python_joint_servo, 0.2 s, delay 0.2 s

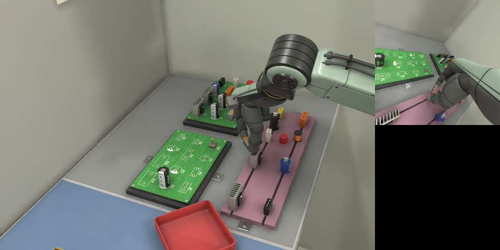R joints -12 -11 118 -31 -87 54, 467 -13 90, -1 -1 -100, 70 -71 0, 12, tips 20 35 148, 20 78 149, 9 52 77, -13 50 69. Torso joints 728. Base. Camera 217 639 603, 43 -71 -56, -87 -48 -7
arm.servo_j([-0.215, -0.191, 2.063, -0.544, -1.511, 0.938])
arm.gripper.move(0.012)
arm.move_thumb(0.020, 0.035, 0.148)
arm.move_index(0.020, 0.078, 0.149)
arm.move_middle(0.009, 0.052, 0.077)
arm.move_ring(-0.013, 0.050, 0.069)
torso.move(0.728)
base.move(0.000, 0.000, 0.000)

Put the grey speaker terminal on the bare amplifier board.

arm.servo_j([-0.219, -0.095, 1.971, -0.244, -1.278, 0.396])
arm.gripper.move(0.000)
arm.move_thumb(0.021, 0.045, 0.146)
arm.move_index(0.022, 0.068, 0.147)
arm.move_middle(0.009, 0.053, 0.077)
arm.move_ring(-0.013, 0.051, 0.068)
